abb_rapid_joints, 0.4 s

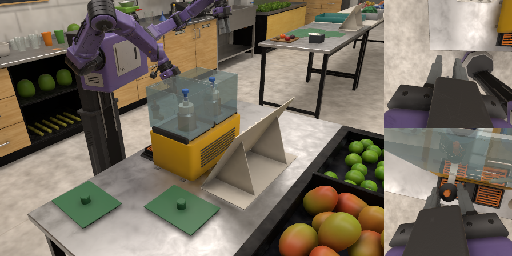R joints 136 18 55 130 -80 -63 121, 417 -27 227, 49 5 -87, 11 -99 0, 37. L joints 132 79 79 97 -31 -128 42, 474 428 427, 27 -12 -96, -40 -92 0, 26. Torso joints 736. Base. Camera 1039 -1213 718, -39 80 -45, 91 42 -4
T_ROB_R: MoveAbsJ [136.3,17.8,54.8,129.7,-80.4,-63.3,121.0], vmax, fine, tool0;
T_ROB_R: g_MoveTo 37.0;
T_ROB_L: MoveAbsJ [132.4,78.9,78.5,96.6,-31.2,-127.5,42.1], vmax, fine, tool0;
T_ROB_L: g_MoveTo 25.6;
Set_torso [736.2];
Set_base [0.0,0.0,0.0];

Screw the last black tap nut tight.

T_ROB_R: MoveAbsJ [141.7,-4.0,52.5,112.2,-45.4,-77.2,157.7], vmax, fine, tool0;
T_ROB_R: g_MoveTo 27.2;
T_ROB_L: MoveAbsJ [132.5,78.7,78.5,96.5,-31.0,-127.6,42.3], vmax, fine, tool0;
Set_torso [735.4];
Set_base [0.0,0.1,0.0];
